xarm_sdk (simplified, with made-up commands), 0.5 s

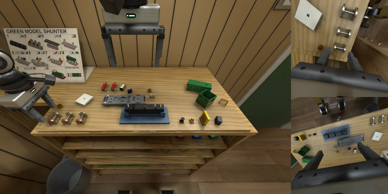R 402 28 249, 0 0 -100, 0 100 0, 110. L 368 369 65, 0 0 -100, -100 -1 0, 55. Base. Head 0 45. Camera 121 0 391, 71 0 -71, 0 -100 0
right.set_servo_cartesian([402.1, 28.1, 248.8, 180.0, 0.0, 180.0])
right.set_gripper_position(850)
left.set_servo_cartesian([368.0, 369.4, 64.5, 179.9, -0.1, -89.5])
left.set_gripper_position(425)
base.move(0.0, 0.0, 0.0)
head.move(0.0, 45.0)

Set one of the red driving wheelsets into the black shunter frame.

right.set_servo_cartesian([402.1, 28.2, 248.8, 180.0, 0.0, 180.0])
left.set_servo_cartesian([368.1, 368.4, 37.1, 179.9, 0.0, -89.9])
